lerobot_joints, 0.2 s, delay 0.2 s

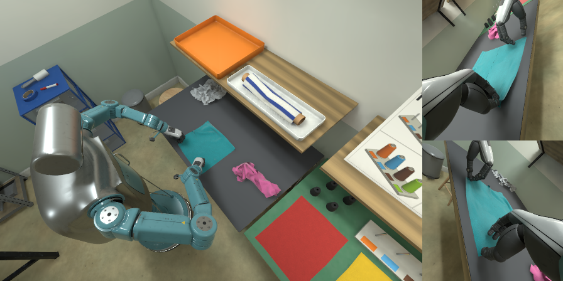R joints 78 46 -108 116 28 -42 58, 436 -113 26, 2 2 -100, 76 64 3, 31, tips 15 24 124, 22 70 126, 4 69 125. L joints 47 46 -67 116 37 -56 28, 440 121 32, 0 0 -100, -76 65 0, 0, tips 15 -44 122, 20 -54 124, 5 -52 123. Torso joints 296. Base. Camera 343 -572 1073, 21 47 -86, 79 -60 -13
{"right_j1.pos": 78.3, "right_j2.pos": 46.0, "right_j3.pos": -107.6, "right_j4.pos": 116.2, "right_j5.pos": 27.6, "right_j6.pos": -42.2, "right_j7.pos": 58.0, "right_grip.pos": 32, "right_thumb_x.pos": 15.1, "right_thumb_y.pos": 23.9, "right_thumb_z.pos": 124.3, "right_index_x.pos": 21.6, "right_index_y.pos": 69.7, "right_index_z.pos": 125.9, "right_middle_x.pos": 4.0, "right_middle_y.pos": 69.3, "right_middle_z.pos": 125.2, "left_j1.pos": 47.4, "left_j2.pos": 45.7, "left_j3.pos": -67.3, "left_j4.pos": 115.6, "left_j5.pos": 37.3, "left_j6.pos": -55.9, "left_j7.pos": 27.7, "left_grip.pos": 0, "left_thumb_x.pos": 14.5, "left_thumb_y.pos": -43.7, "left_thumb_z.pos": 122.5, "left_index_x.pos": 20.4, "left_index_y.pos": -54.3, "left_index_z.pos": 124.2, "left_middle_x.pos": 4.6, "left_middle_y.pos": -51.7, "left_middle_z.pos": 123.2, "t1.pos": 296.2, "forward.pos": 0.0, "left.pos": 0.0, "turn_left.pos": 0.0}

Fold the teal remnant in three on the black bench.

{"right_j1.pos": 77.5, "right_j2.pos": 45.7, "right_j3.pos": -107.5, "right_j4.pos": 115.7, "right_j5.pos": 26.8, "right_j6.pos": -42.0, "right_j7.pos": 58.2, "right_grip.pos": 32, "right_thumb_x.pos": 15.6, "right_thumb_y.pos": 24.4, "right_thumb_z.pos": 124.3, "right_index_x.pos": 21.6, "right_index_y.pos": 69.7, "right_index_z.pos": 125.9, "right_middle_x.pos": 4.1, "right_middle_y.pos": 69.0, "right_middle_z.pos": 125.1, "left_j1.pos": 47.4, "left_j2.pos": 45.7, "left_j3.pos": -67.3, "left_j4.pos": 115.6, "left_j5.pos": 37.3, "left_j6.pos": -55.9, "left_j7.pos": 27.7, "left_grip.pos": 0, "left_thumb_x.pos": 18.1, "left_thumb_y.pos": -63.3, "left_thumb_z.pos": 113.4, "left_index_x.pos": 19.7, "left_index_y.pos": -40.2, "left_index_z.pos": 118.0, "left_middle_x.pos": 4.8, "left_middle_y.pos": -47.7, "left_middle_z.pos": 121.0, "t1.pos": 296.2, "forward.pos": 0.1, "left.pos": 0.0, "turn_left.pos": 0.0}
